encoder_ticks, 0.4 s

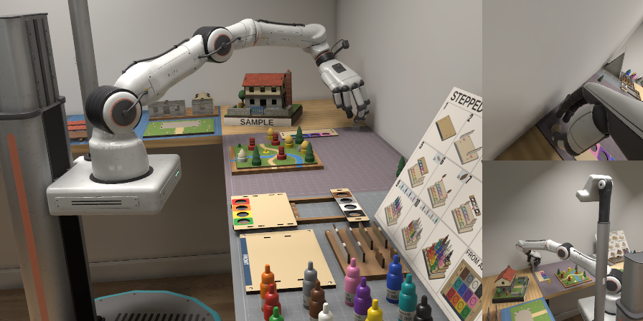R joints -44 61 37 -69 99 83, 727 438 51, 18 11 -98, 50 -87 0, 32, tips 21 40 177, 34 93 178, 9 94 178, -14 57 93, -31 55 84. Torso joints 398. Base. Camera 542 -1332 464, -11 95 -30, 99 10 -5
1549,2746,2468,1260,3174,2995,32,21,40,177,34,93,178,9,94,178,-14,57,93,-31,55,84,398,0,0,2048

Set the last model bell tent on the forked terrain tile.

1548,2749,2500,1273,3136,3035,19,21,47,177,34,84,178,9,87,178,-14,57,93,-30,56,84,398,0,0,2048
